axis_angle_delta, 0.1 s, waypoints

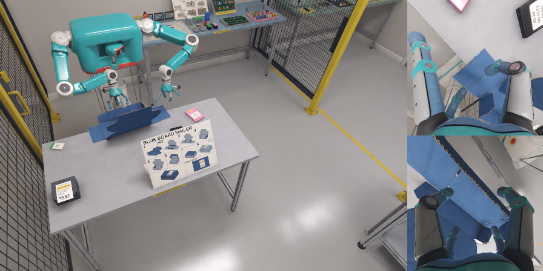R 309 -55 965, 37 -1 -93, -5 100 -3, 99, tips 0 -56 123, 57 0 124, 0 56 123, -56 0 123. L 382 272 968, 18 -5 -98, 97 14 17, 47, tips 0 30 111, 94 0 110, 0 -30 111, -95 0 110. Base. Camera 1775 -200 2185, -59 33 -74, 44 90 5

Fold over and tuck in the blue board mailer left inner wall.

right position: -0.1 0.0 -1.9; rotation: 0.18 0.37 -0.91 2.7; gripper: 9.8; thumb: 0.0 0.0 0.0; index: 0.1 0.0 0.0; middle: 0.0 0.0 0.0; ring: 0.1 0.0 0.1
left position: -0.2 0.0 0.0; rotation: -0.35 -0.94 0.02 1.1; index: 0.2 0.0 -0.2; middle: 0.0 0.0 0.1; ring: -0.2 0.0 -0.2
base: 0.0 0.0 0.0
